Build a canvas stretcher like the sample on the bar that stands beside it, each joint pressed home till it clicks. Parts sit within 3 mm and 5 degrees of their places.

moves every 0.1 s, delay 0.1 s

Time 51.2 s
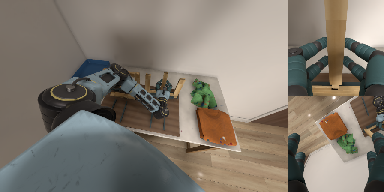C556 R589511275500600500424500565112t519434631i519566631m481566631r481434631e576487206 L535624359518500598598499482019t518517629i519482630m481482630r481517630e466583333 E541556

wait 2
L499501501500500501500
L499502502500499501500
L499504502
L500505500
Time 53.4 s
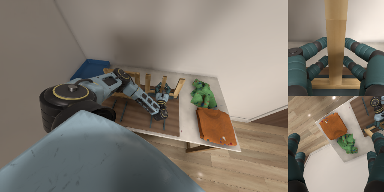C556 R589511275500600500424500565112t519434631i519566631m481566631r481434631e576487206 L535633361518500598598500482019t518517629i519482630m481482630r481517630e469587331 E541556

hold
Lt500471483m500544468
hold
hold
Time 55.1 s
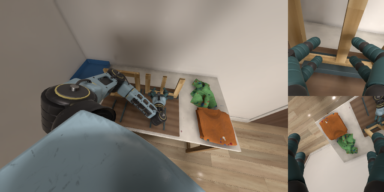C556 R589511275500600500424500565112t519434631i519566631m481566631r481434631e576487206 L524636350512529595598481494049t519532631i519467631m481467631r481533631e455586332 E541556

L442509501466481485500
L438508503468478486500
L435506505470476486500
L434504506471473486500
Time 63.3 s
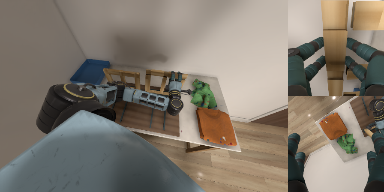C556 R589511275500600500424500565112t519434631i519566631m481566631r481434631e576487206 L547606357517503598499600497027t518520630i519477631m481477631r481521630e463599321 E541556

L499505499t501471486m500545470r500457472
L499506499
L499506499
L499506499
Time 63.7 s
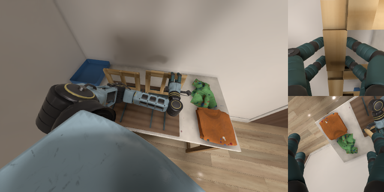C556 R589511275500600500424500565112t519434631i519566631m481566631r481434631e576487206 L547608358517503598498600497027t519520630i519477631m481478631r481521630e463600321 E541556

L500505499
L500505499
L500506499t499472487i500544471m500544471r500458473
L499506499
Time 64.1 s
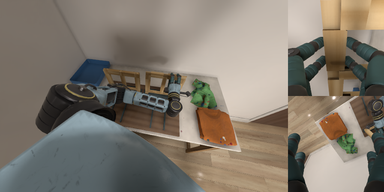C556 R589511275500600500424500565112t519434631i519566631m481566631r481434631e576487206 L547610357517503598498600498027t519520630i519477631m481478631r481521630e464600320 E541556

L499506499
L499506499i500545470
L499506499
L499506499
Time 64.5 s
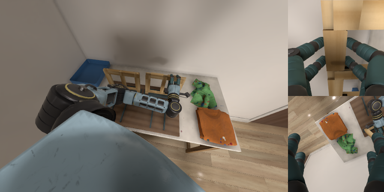C556 R589511275500600500424500565112t519434631i519566631m481566631r481434631e576487206 L547613357517503598498600498027t518520630i519477631m481478631r481521630e464601319 E541556

L499506499
L500506499
L500506499
L499506500
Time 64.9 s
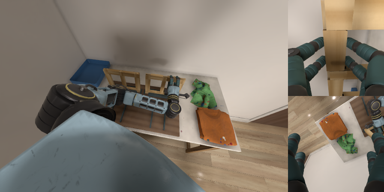C556 R589511275500600500424500565112t519434631i519566631m481566631r481434631e576487206 L547615357517503598498600498027t518520630i519477631m481478631r481521630e464601319 E541556

L499506500
L499506499
L499508499i500544471
L499510500
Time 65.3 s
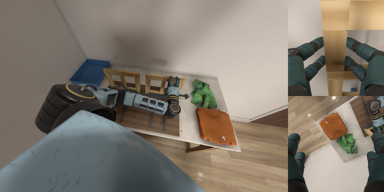C556 R590511275500600500424500565112t519434631i519566631m481566631r481434631e576487207 L548616358517502598498600498027t518520630i519477631m481477631r481520630e464602319 E541556

L499510501r500460474
Lt500472485i500545473m500544473r500460474
Lt500473486m500545474r500461475
Lt500474487i500545474r500462476
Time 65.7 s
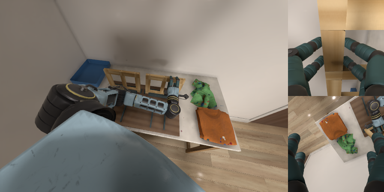C556 R590511275500600500424500565112t519434631i519566631m481566631r481434631e576487207 L548617358517501599499600499027t518517629i519474631m481474631r481517630e465602319 E541556

L499507499t500475487
hold
L499505499499500500500t500487495i500527491m500526491r500479491
L500502500t500501500i500501500m500501500r500501500
L500500500t500502500i500498500m500498500r500502500
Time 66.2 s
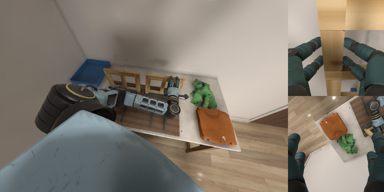C556 R590511275500600500424500565112t519434631i519566631m481566631r481434631e576487207 L548617358517501599499600500028t518517629i519472631m481473631r481517630e465602319 E541556

L500499500499500500500t500505500i500497500m500497500r500505500
L499498497t500514501i500492499m500492499r500514500
L498498492t500519502i500485499m500485499r500520501
L497498484i500488499m500488499
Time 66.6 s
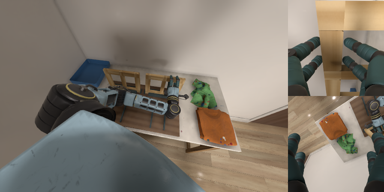C556 R590511275500600500424500565112t519434631i519566631m481566631r481434631e576487206 L547617357517501599499600499044t518526630i519466631m481466631r481525630e464602318 E541556

L496499475t500509501i500497500m500497500e502503495
L499501465t500504500
L503505456e510515476
L510508449i500502500e513525460
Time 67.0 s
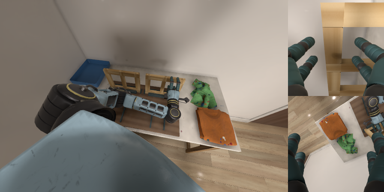C556 R589511275500600500424500565112t519434631i519566631m481566631r481434631e576487206 L547617349517502598499600499063t518538631i519459631m481459631r481538631e465605314 E541556

L515510444e515529447
L515510448e515525447
L512508459e512516458
L508505475501500500500
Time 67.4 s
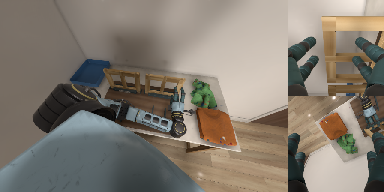C556 R589511275500600500424500565112t519434631i519566631m481566631r481434631e576487206 L552620331517502599499600498062t518539631i519460631m481460631r481538631e470613298 E541556

L503503488
hold
L499500499
hold
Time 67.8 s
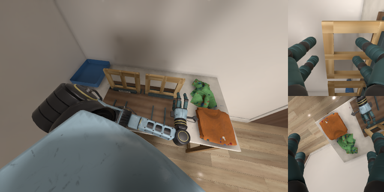C556 R590511275500600500424500565112t519434631i519566631m481566631r481434631e576487206 L553622326517501599499600499062t518539631i519460631m481460631r481538631e471614295 E541556

hold
hold
hold
hold
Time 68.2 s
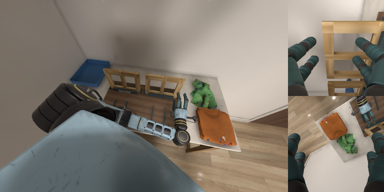C556 R590511275500600500424500565112t519434631i519566631m481566631r481434631e576487206 L553621326517501599499600499062t518539631i519460631m481460631r481538631e471614295 E541556

hold
hold
hold
hold
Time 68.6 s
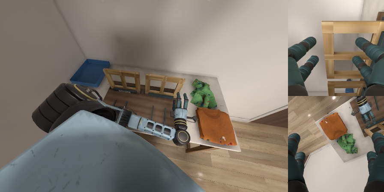C556 R590511275500600500424500565112t519434631i519566631m481566631r481434631e576487206 L553621326517501599499600499062t518539631i519460631m481460631r481538631e471614295 E541556

hold
hold
hold
hold
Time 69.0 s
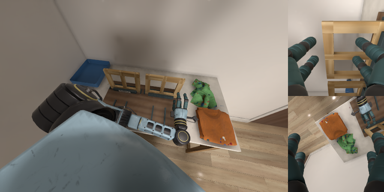C556 R590511275500600500424500565112t519434631i519566631m481566631r481434631e576487206 L553621326517501599499600499062t518539631i519460631m481460631r481538631e471614295 E541556

done
